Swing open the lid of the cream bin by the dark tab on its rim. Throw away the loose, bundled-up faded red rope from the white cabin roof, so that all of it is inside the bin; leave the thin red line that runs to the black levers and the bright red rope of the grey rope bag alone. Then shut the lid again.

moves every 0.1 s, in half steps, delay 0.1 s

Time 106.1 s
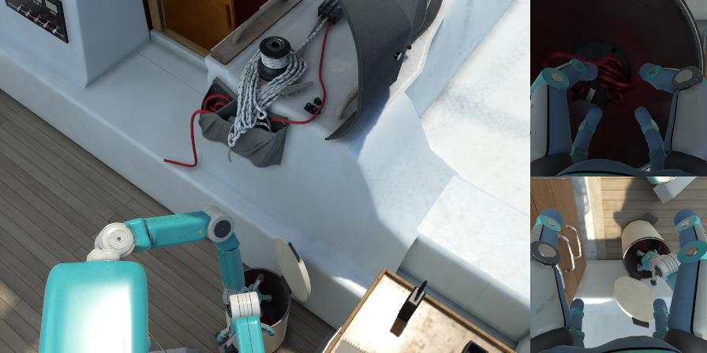C555 R492869375500600500487500599126t500427623i572500623m500572623r428500623e497825304 L502971442537590524591460510059t500536623i537500623m500464623r464500623e467861460

L497418503496504501500e504432532
L499410504495506503500t500496500i495500500m500505500r505500500e495428540
L499406504493508504500r505500500e482432552
L499402504491510504500t500496500i495500500m500505500e472428556
L498396507489512505500t500496500i494500499m500506499r506500499e469416551
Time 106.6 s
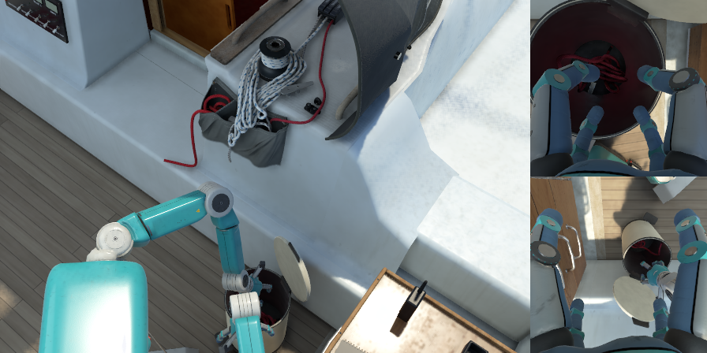C555 R492869375500600500487500599126t500427623i572500623m500572623r428500623e497825304 L501948442536592518592463507052t500533623i533500623m500467623r467500623e466842470

L500392508487514505500t500486496i480500493m500520493r520500493
L498394509487516505500t500496499i493500498m500507498r507500498e452420549
L498394509487516505500t500502501i504500501m500496501r496500501e445424546
L498392509487516505500e444424534
L500394508487516505500e439434535
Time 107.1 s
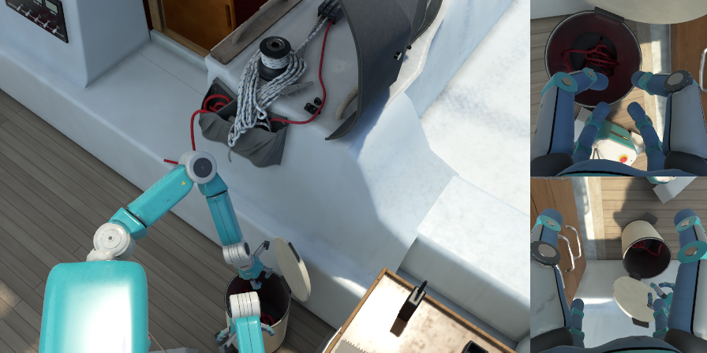C555 R492869375500600500487500599126t500427623i572500623m500572623r428500623e497825304 L501919444533594501594467498040t500528622i526500621m500475622r475500621e455820483

L503400512485516506500
L509410520485516508500t500501500
L522422530485516508500
L534440539485518506500
L547458550483520506500
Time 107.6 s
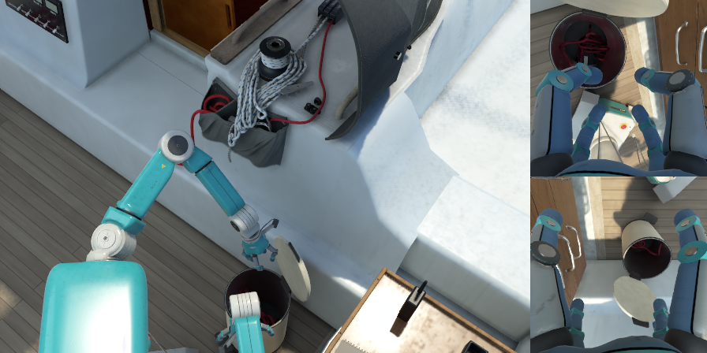C555 R492869375500600500487500599126t500427623i572500623m500572623r428500623e497825304 L505895449527595484595471488047t500531623i531500623m500470623r470500623e440807491

L557472558483520506500
L564484563483518506500
L559490558485518506500
L550492548486516503500
L537494536490510502500
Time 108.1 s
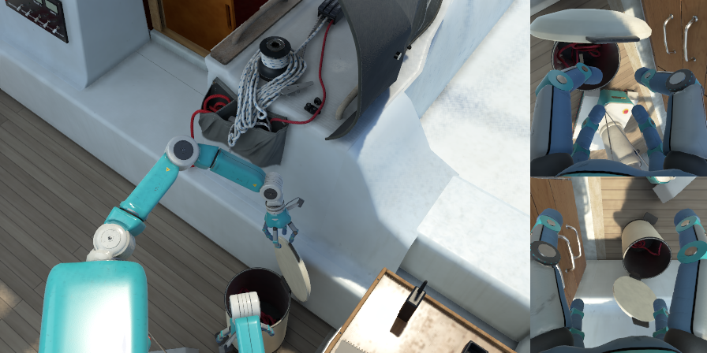C555 R492869375500600500487500599126t500427623i572500623m500572623r428500623e497825304 L521890465517592466594474477048t500531623i531500623m500470623r470500623e443814491

L524496525496506501500
L514496515498504500500
hold
hold
hold
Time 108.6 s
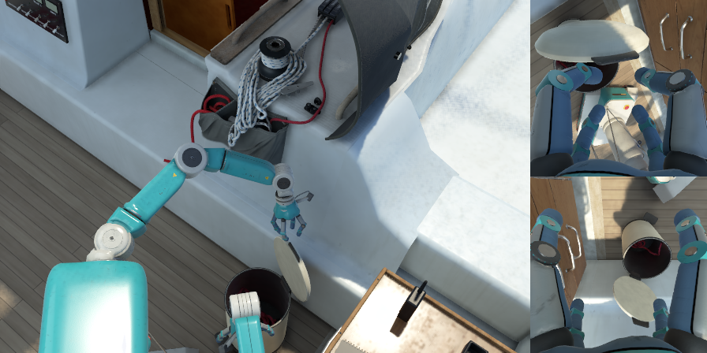C555 R492869375500600500487500599126t500427623i572500623m500572623r428500623e497825304 L526890469515591462593474473048t500531623i531500623m500470623r470500623e449820489

hold
L500506498t500495500i496500500m500504500r504500500
L503520495500498500500
L506538492500496500500t500495500m500504500
L510550489500496500500t500499500i500500501m500501500r500500501
L509554487500496500500t500496499i495500499m500506499r505500499
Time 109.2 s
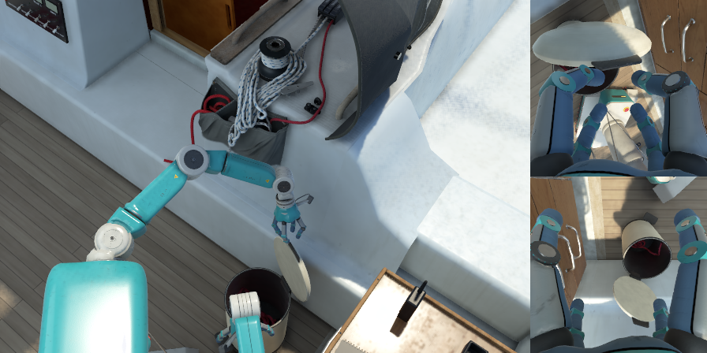C555 R492869375500600500487500599126t500427623i572500623m500572623r428500623e497825304 L527894469515591462593474475040t500526623i527500623m500473623r473500623e450822488

L507550488t500499500i498500500m500502500r502500500
L504538493t500496499i495500499m500505499r505500499
L502528493t500498501i498500501m500501501r502500501
L501516496t500496501i496500501m500503501r503500501
L499508496t500496501i496500501m500503501r504500501
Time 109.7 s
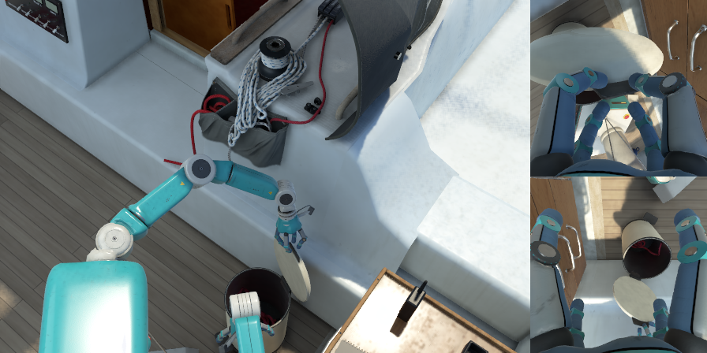C555 R492869375500600500487500599126t500427623i572500623m500572623r428500623e497825304 L529906466516591462594474476033t500523623i524500622m500477622r476500622e454829485

Lt500495500i495500500m500505500r505500500
Lt500494500i494500500m500505500r506500500
Lt500494500i494500500m500505500r506500500
Lt500494500i494500500m500505500r506500500
Lt500494500i494500500m500506500r506500500
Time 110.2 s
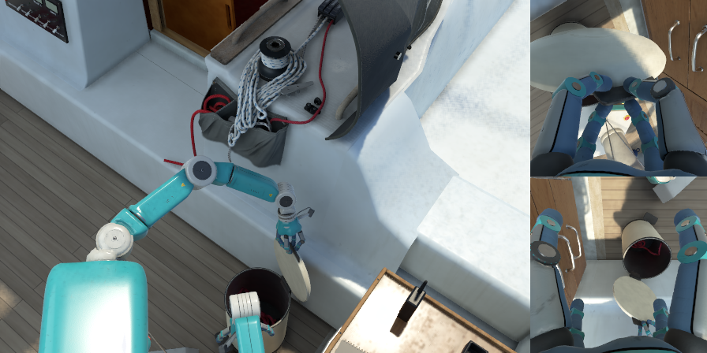C555 R492869375500600500487500599126t500427623i572500623m500572623r428500623e497825304 L529909466516591462594474476019t500515624i517500624m500482623r483500624e454830485

Lt500494500i494500500m500506500r506500500
Lt500494499i494500499m500506499r506500499
Lt500499499i494500499m500506499r501500499
Lt500497498i497500498m500503498r504500498
Lt500492496i492500496m500508496r510500495
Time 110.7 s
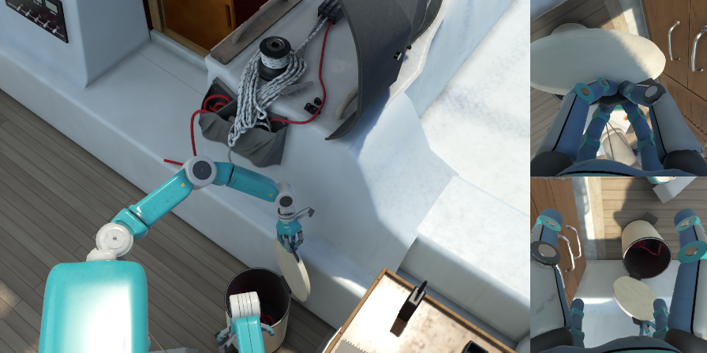C555 R492869375500600500487500599126t500427623i572500623m500572623r428500623e497825304 L529909466516591462594474476008t500510624i510500624m500489624r487500624e454830485

L498498499t500488494i486500492m500514492r516500492
L493498496501498496500t500486492i483500490m500517490r519500489
L484496492502500493500t500487493r518500490
L465498484505502488500r517500490e469472524
L449500475506502480500t500488493e454458532
L432506467508504475500e446458533
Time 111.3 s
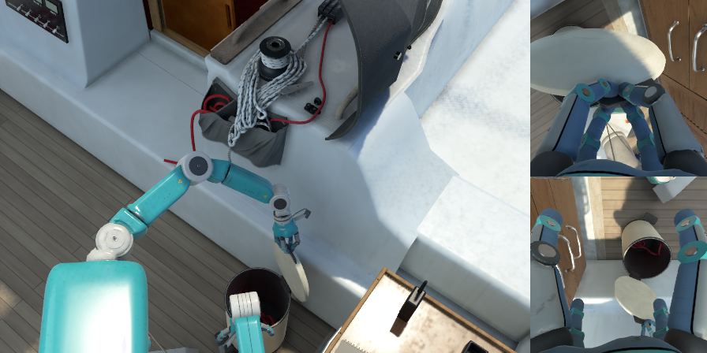C555 R492869375500600500487500599126t500427623i572500623m500572623r428500623e497825304 L525909464521591464592470476004t500508623i509500623m500490623r490500623e450827488

Re500498500 L428510464510504473500e451462526
L442510471506504480500
L462508480503504487500
L476506485502502491500
L476506487502502491500
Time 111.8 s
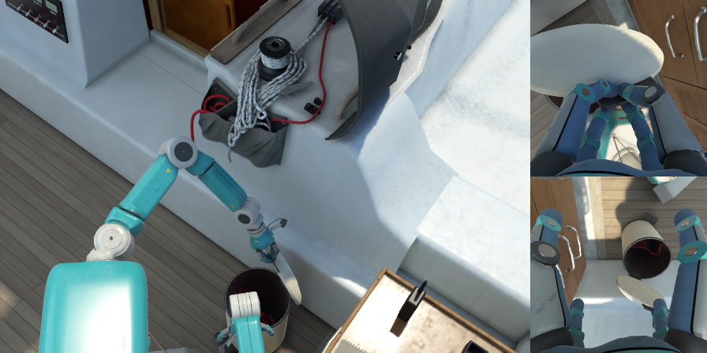C555 R492869375500600499487500599126t500427623i572500623m500572623r428500623e497825304 L511911456538587469583453471004t500508623i509500623m500490623r490500623e440818494

L479506489504502491500
L476506487504502493500
L476506485502502493500
L471512482502502489500
L466516479503504485500
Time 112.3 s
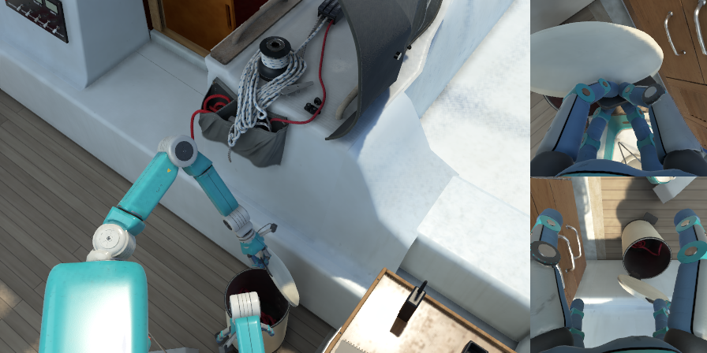C555 R492869375500600500487500599126t500427623i572500623m500572623r428500623e497825304 L505913453543585471580449468004t500508623i509500623m500490623r490500623e439814494

L464518478504504483500
L464518478506502484500
L469516481505502485500
L475514483503504487500
L480514484504504489500
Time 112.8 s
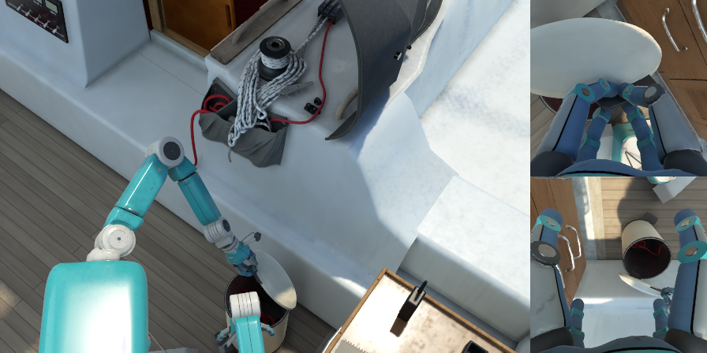C555 R492869375500600500487500599126t500427623i572500623m500572623r428500623e497825304 L495919448554580473571440463004t500508623i509500623m500490623r489500623e427830502

L479514482504504489500e473546508
L479514482502504489500e455566511
L479516482502504491500e445578509
L479518482504504491500e437588503
L479520482504504489500e427598495
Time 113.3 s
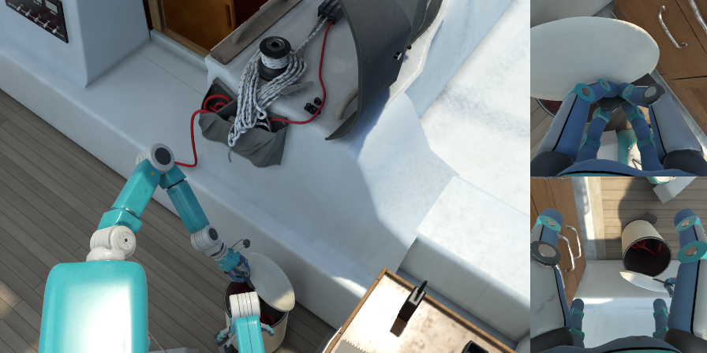C555 R492869375500600500487500599126t500427623i572500623m500572623r428500623e497825304 L489924445561575475563435458005t500508623i509500623m500490623r489500623e417844504

L478522487504502489500e416606485
L479524489505504488500e411608472
L479526489505504488500e410604458
L476528487505504488500t500489494i485500491m499517490r518500489e404604443
L472540484506504484500m499517490e385618408
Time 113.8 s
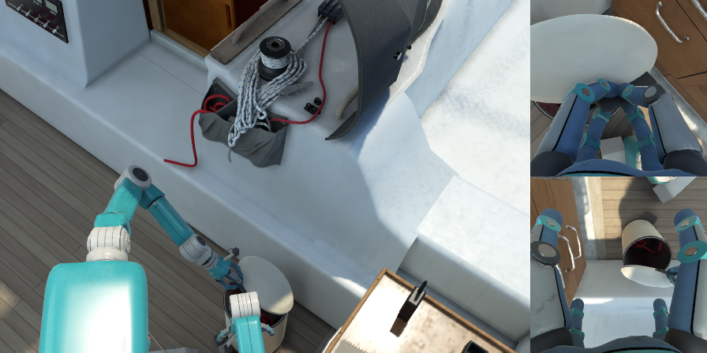C555 R492869375500600500487500599126t500427623i572500623m500572623r428500623e497825304 L483929441568569476555430453005t500508623i509500623m500489623r489500623e395870499

L465554484510506481500m499517490e374618378
L461564483513506478500m499517490e383596363
L459578483517508475500m498517490e405566369
L461586485518508473500m498517490e435540392
L466590486518508473500m498517490e465524422
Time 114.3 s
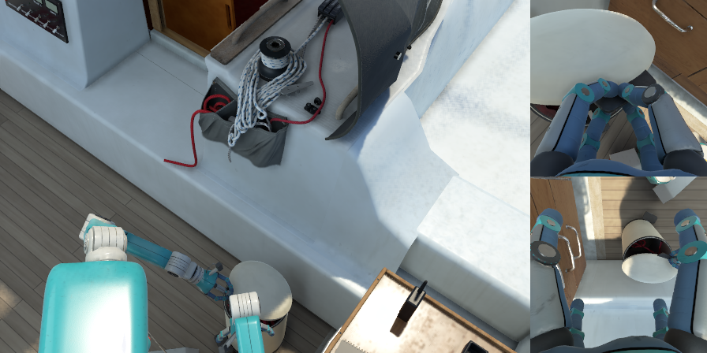C555 R492869375500600500487500599126t500427623i572500623m500572623r428500623e497825304 L475944436579557479537426444005t500507623i509500623m500489623r489500624e365897468

L473588490517510475500m498517490e491518453
L480580493516508480500m498518489
L486570495516506482500m498518489
L491560496513506485500m498518490r520499488
L493548498510506489500t500494496i491500495m499511494r512500493
